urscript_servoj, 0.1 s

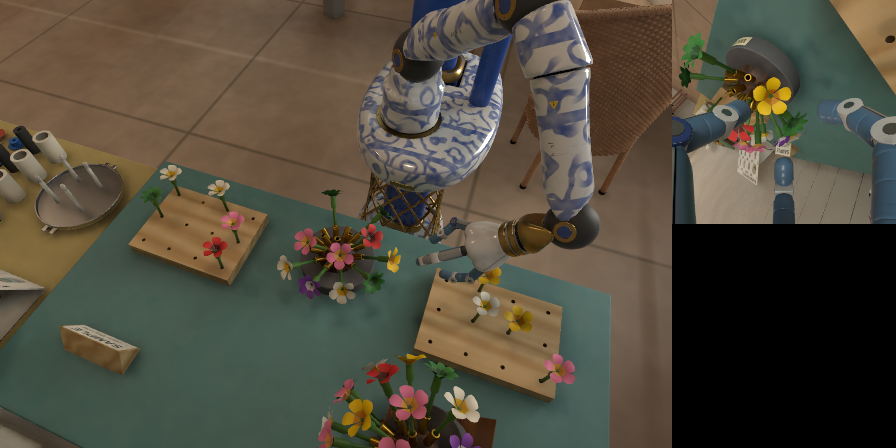R joints -45 42 -4 97 -31 74 43, 432 154 168, 2 -69 -73, 97 20 -16, 61, tips 0 -39 146, 34 19 146, -33 19 147. Torso joints 565. Base. Camera 899 139 867, -55 -22 -81, -36 93 -1
servoj([-0.7793, 0.7308, -0.0721, 1.6975, -0.5369, 1.2865, 0.7571])
rq_move(145)
set_thumb([0.000, -0.039, 0.146])
set_index([0.034, 0.019, 0.146])
set_middle([-0.033, 0.019, 0.147])
set_torso([0.565])
set_base([0.000, 0.000, 0.0000])

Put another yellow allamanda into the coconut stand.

servoj([-0.7555, 0.6704, -0.0364, 1.6468, -0.4587, 1.2732, 0.7363])
set_index([0.033, 0.019, 0.146])
set_base([0.000, 0.000, 0.0001])
